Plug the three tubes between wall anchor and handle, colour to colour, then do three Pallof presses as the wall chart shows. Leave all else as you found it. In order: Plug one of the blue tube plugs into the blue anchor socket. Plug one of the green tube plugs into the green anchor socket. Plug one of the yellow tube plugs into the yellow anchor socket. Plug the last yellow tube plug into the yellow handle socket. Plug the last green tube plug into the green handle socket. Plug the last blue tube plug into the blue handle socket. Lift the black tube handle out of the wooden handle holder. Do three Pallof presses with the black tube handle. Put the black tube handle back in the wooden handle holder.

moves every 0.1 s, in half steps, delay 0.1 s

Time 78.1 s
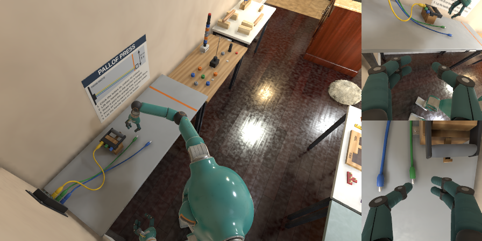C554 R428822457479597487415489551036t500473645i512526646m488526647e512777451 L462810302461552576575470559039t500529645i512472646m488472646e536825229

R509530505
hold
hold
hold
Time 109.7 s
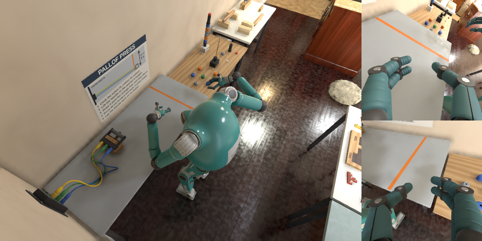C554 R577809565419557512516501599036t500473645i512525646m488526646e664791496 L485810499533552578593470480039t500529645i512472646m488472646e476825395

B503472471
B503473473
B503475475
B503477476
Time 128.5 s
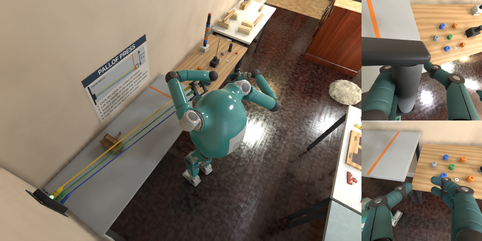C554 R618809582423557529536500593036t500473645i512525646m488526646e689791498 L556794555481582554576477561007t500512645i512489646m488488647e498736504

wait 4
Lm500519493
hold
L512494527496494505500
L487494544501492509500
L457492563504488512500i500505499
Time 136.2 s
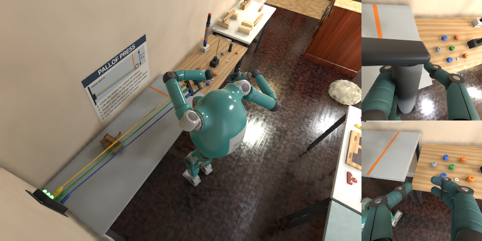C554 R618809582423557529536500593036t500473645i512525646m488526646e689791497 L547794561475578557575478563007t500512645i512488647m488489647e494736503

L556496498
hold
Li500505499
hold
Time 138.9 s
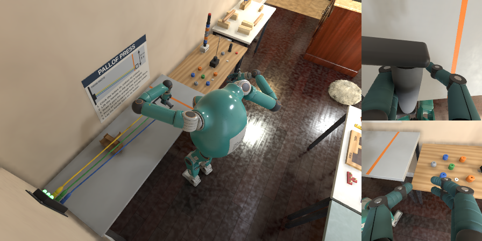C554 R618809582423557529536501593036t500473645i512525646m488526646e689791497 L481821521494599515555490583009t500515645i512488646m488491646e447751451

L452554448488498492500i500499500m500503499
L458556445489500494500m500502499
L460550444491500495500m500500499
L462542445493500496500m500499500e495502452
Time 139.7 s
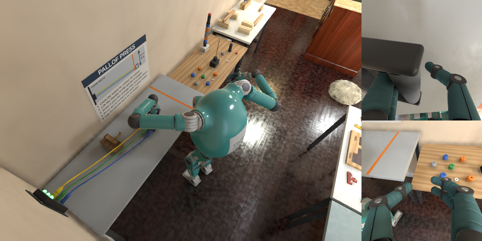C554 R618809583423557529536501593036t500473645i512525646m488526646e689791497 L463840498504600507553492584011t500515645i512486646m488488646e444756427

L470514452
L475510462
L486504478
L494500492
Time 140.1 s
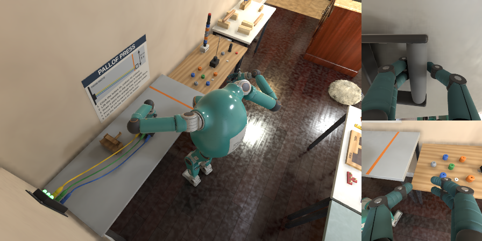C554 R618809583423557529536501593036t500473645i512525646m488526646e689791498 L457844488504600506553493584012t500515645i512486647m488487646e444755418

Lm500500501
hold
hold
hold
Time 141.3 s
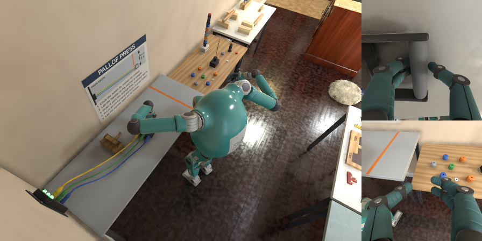C554 R618809583423557529536501593036t500473645i512525646m488526646e689791498 L456844487504600506553493584031t500524646i512475647m488476647e444755417

Li500497500m500498500
Li500503501
hold
hold
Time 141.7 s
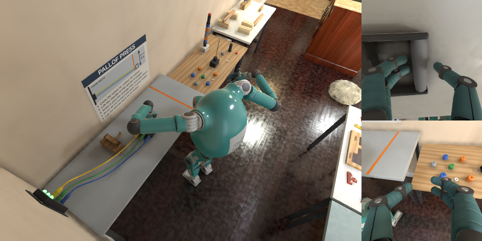C554 R618809583423557529536501593036t500473645i512525646m488526646e689791498 L456844487504600506553493584048t500532645i512465646m488469647e444755417

Li500502500
hold
L500488500
L500474500
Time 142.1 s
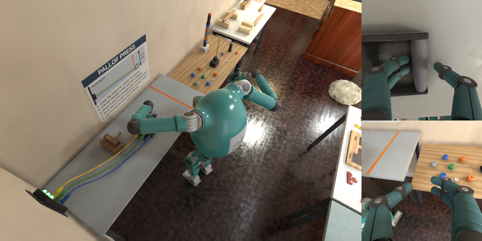C554 R618809583423557529536501593036t500473645i512525646m488526646e689791498 L456844487504600506553493584046t500532645i512469647m488469647e444755417

L500458500
L500450500500498500500
L498462495500486500500
L492480491498472499500
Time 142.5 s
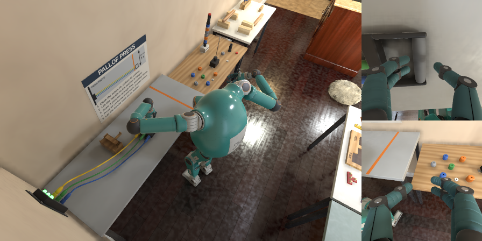C554 R618809583423557529536501593036t500473645i512525646m488526646e689791498 L457835487504600506553493585046t500532645i512469647m488469647e445751415

L488492481496452501500
L484492478496434501500e504484482
L483490475497426501500
L484488473497424501500
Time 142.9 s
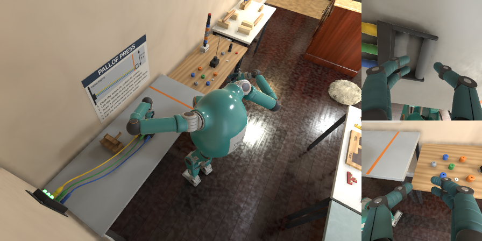C554 R618809583423557529536501593036t500473645i512525646m488526646e689791498 L454832484501600505521495598046t500532645i512469647m488469647e445748412

L484490473496424501500
L483490475496424501500
L484492473496424501500
L484490473496424501500
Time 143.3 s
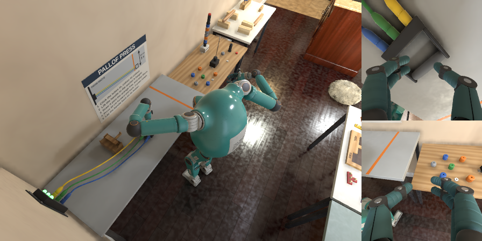C554 R618809583423557529536501593036t500473645i512525646m488526646e689791497 L451830478499600502465497594046t500532645i512469647m488469647e447746407

L483490475495424502500
L483490475495426502500e505486487
L489494483496450501500e503488492
L494496494498480499500
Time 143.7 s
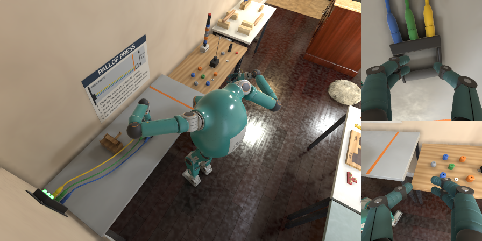C554 R618809583423557529536501593036t500473645i512525646m488526646e689791498 L447828472497600498420499560046t500532645i512469647m488469647e448744404

hold
hold
hold
Lt500508501i500493501m500493501
Lt500530501i500471501m500471501
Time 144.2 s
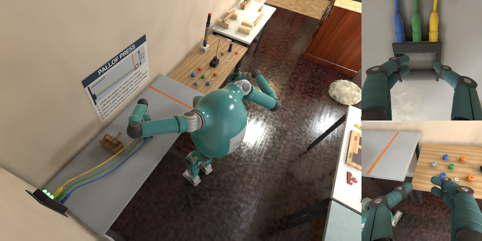C554 R618809583423557529536501593036t500473645i512525646m488526646e689791498 L446827471498600497415500553047t500532645i512469647m488469647e448743404

Lt500553492i500449494m500449494
Lt500556483i500445486m500445486
Lt500541480i500455480m500455480
Lt500523485i500474484m500474484
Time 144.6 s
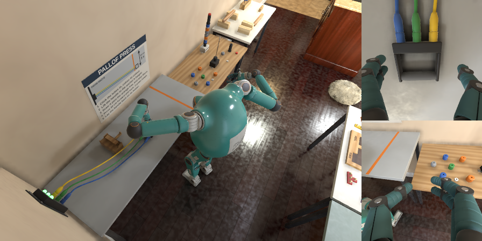C554 R618809583423557529536501593036t500473645i512525646m488526646e689791498 L446827471498600497415500553126t500587637i512417641m488416641e448743404

Lt500508494i500487491m500487491
Lt500506495
Lt500505495
hold
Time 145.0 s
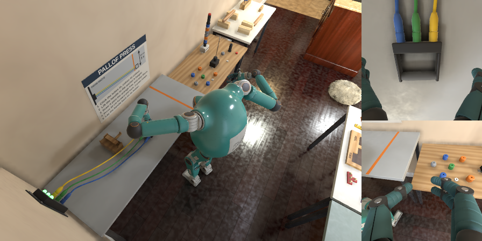C554 R618809583423557529536501593036t500473645i512525646m488526646e689791498 L446827471498600497415500553126t500600628i512398629m488398629e448743404

L502502501t500498501i500503502m500503502
L505524498500494500500t500489509i500513508m500513508
L511552493500486500500t500488510i500513508m500513508
L511558493501488498500t500488510i500513508m500512508
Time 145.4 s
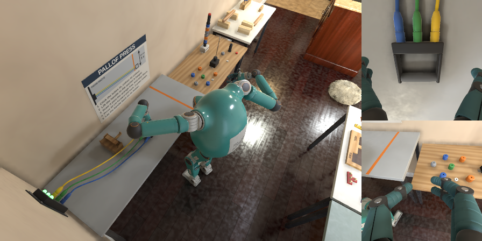C554 R618809583423557529536501593036t500473645i512525646m488526646e689791498 L447831471498600496414500550126t500596631i512405633m488405633e448744404

L508548496502494501500t500489508i500511507m500510507
L503540499t500494504i500505504m500506504
L503534499t500496503i500504503m500506504
L502522501t500498501i500501500m500503501
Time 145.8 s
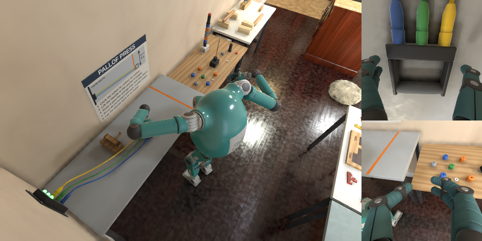C554 R618809583423557529536501593036t500473645i512525646m488526646e689791498 L448841470498600497411500546126t500585640i512415640m488415640e447750406

Lt500491505i500506503m500508504
Lt500498501i500501501m500502501
Lt500493503i500505503m500506503
Lt500501500i500500501m500500501
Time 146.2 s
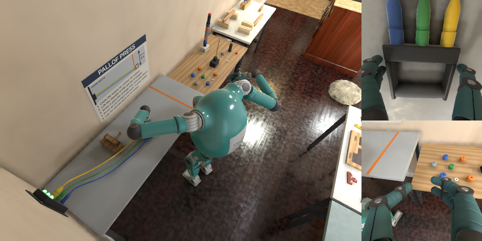C554 R618809583423557529536501593036t500473645i512525646m488526646e689791498 L449843470498600497411500547126t500579643i512419642m488421643e446751406

L496498499t500492502i500508504m500508503
L493498496t500492502i500511504m500510503
L495498496t500491502i500512503m500511502
Lt500498501i500506502m500496499
Lt500495503i500508503m500510503
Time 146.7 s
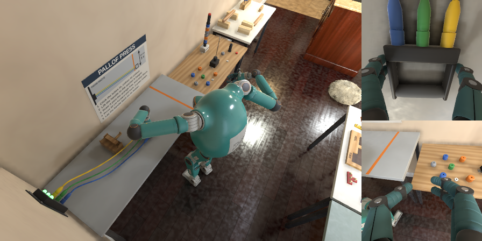C554 R618809583423557529536501593036t500473645i512525646m488526646e689791498 L448843469498600497411500546126t500574644i512427646m488428646e447751406

Lt500478507i500519506m500522506
Lt500463506i500532506m500535506
L500500500t500462506m500531505
L500486500t500457506i500533503m500534503
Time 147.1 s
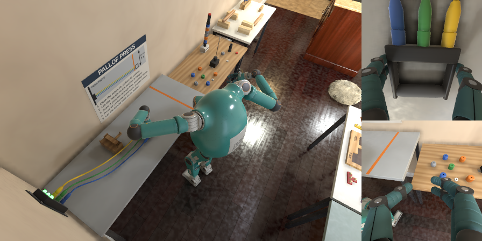C554 R618809583423557529536501593036t500473645i512525646m488526646e689791498 L448843469498600497411499546126t500574645i512430647m488430647e447751405

L498464499
L492440493500502500500t500459506
L486424478498504499500
L476414464500506500500
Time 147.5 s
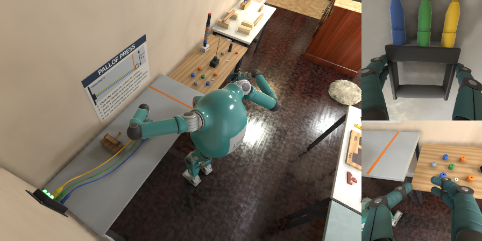C554 R618809583423557529536501593036t500473645i512525646m488526646e689791497 L447836469498600497412500547126t500574645i512431646m488431646e448747403

L468412451500508500500
L461422436
L457436422498504499500
L455448410
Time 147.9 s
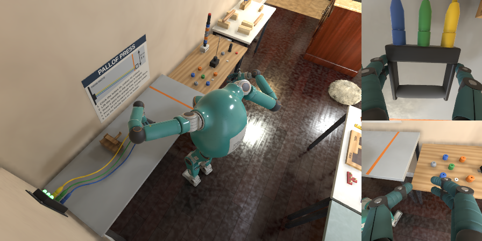C554 R618809583423557529536501593036t500473645i512525646m488526646e689791497 L441818458498600498414499551126t500574645i512431646m488431646e455736391

L453456408
L452464407
L450470407
L448482406
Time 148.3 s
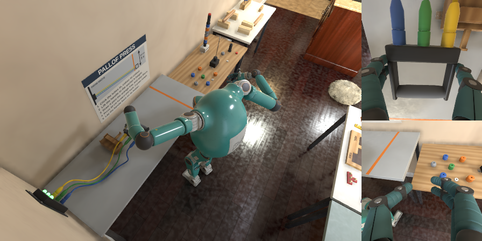C554 R618809583423557529536501593036t500473645i512525646m488526646e689791497 L431809439498600498414500552126t500574645i512431646m488431646e466728378

L443492406e527492476
L432500420
L418504436
L410512478
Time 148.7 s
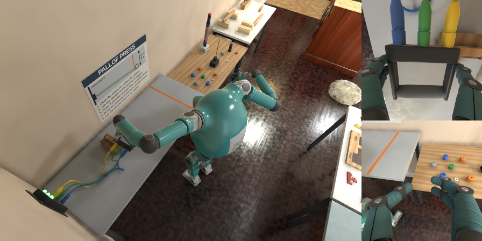C554 R618809583423557529536501593036t500473645i512525646m488526646e689791498 L419807419498600498414500552126t500574645i512431646m488431646e472726373

L406514522
L407516550
L412518561
L436526558
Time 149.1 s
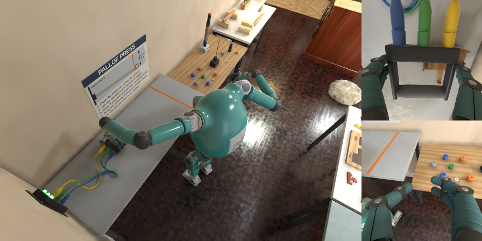C554 R618809583423557529536501593036t500473645i512525646m488526646e689791498 L398810420499600498414500552126t500574645i512431646m488431646e460733384

L460534554
L481536544t500458506i500531504m500532504
L492532535
L497520520
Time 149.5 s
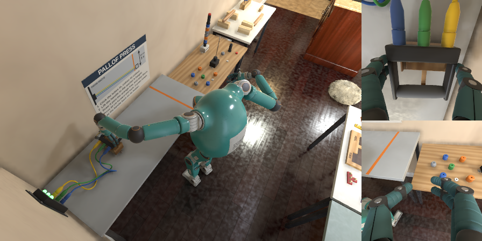C554 R618809583423557529536501593036t500473645i512525646m488526646e689791498 L388817431499600497415500552126t500574645i512431646m488431646e451741396

hold
L502498501
hold
hold
